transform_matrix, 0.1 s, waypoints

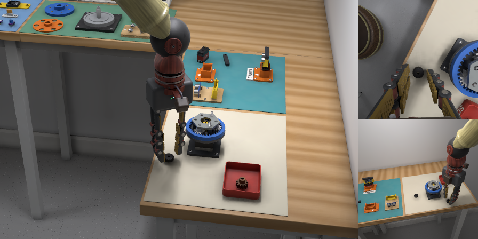R 636 170 37, 0 0 -100, 89 46 0, 34. Camera 754 -922 849, -7 83 -56, 99 10 2
matrix: -0.462 0.887 -0.002 0.636 0.887 0.462 0.002 0.170 0.003 0.000 -1.000 0.037; gripper: 0.034

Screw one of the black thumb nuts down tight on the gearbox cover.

matrix: -0.461 0.887 0.003 0.636 0.887 0.461 0.004 0.170 0.003 0.004 -1.000 0.025; gripper: 0.015
